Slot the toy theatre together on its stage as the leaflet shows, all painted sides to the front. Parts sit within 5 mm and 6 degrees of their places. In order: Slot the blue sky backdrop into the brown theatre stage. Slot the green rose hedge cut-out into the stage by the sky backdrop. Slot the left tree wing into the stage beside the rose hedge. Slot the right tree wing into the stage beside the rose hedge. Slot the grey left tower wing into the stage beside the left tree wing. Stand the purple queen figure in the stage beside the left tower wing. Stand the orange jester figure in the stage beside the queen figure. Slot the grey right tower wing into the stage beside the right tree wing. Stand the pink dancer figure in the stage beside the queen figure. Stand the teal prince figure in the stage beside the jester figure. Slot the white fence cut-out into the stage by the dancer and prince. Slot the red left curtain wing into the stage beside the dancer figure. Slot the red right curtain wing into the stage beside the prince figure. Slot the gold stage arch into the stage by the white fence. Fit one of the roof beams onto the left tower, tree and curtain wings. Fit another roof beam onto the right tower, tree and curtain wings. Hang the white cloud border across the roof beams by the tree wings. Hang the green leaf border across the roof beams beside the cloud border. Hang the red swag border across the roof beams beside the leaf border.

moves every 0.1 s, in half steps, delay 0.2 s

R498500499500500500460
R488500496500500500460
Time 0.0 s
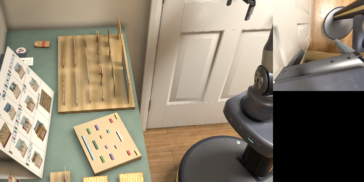C548 R622752606500600501553501415110e635665527

R470500490500500500460
R444500478500500500460
R418500467500500500460
R406500458500500500460
R404502452500500500460
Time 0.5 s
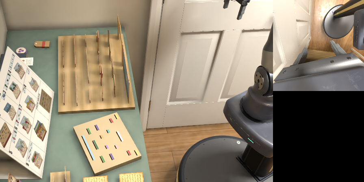C548 R610752602500600501553501415072e633665525

R408502447500500500460
R408504440
R414504434
R418504429
R423506426
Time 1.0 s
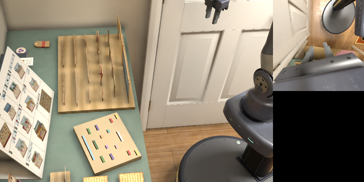C548 R587753588501600501553500415031e629664521

R427506421
R432506417
R439508415
R442508410
R447506406
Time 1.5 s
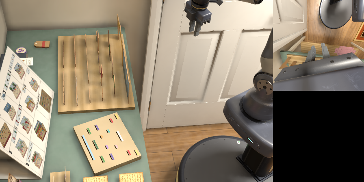C548 R566755564500600501553500415023e626664515

R454506404
R459506400
R465508399
R470508399
R476506395
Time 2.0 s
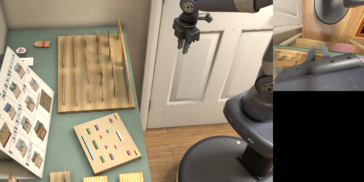C548 R555756540500600501553501415023e626663511

R481506394
R490506393
R497506393
R502506392
R507504396
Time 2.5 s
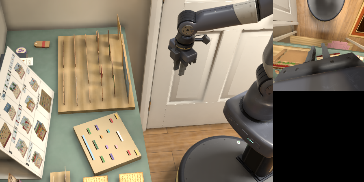C548 R550758508500600501553501415023e626663506

R513504395
R520504395
R527504396
R533502398
R536502405
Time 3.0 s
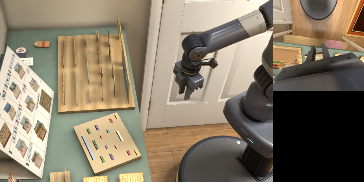C548 R555760479500600500553501415023e627663502

R536502417
R530500435
R522498457
R512500477
R505500494
